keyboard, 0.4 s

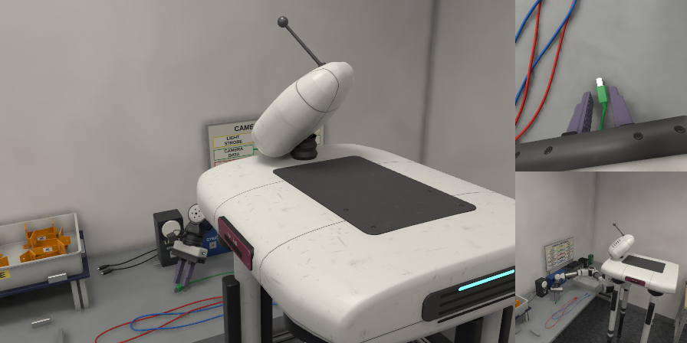R -274 809 1308, -29 87 -41, -81 0 58, 26. Base. Camera 838, -1 32 95, 100 3 0

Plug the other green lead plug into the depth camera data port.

> a1 f9 s2
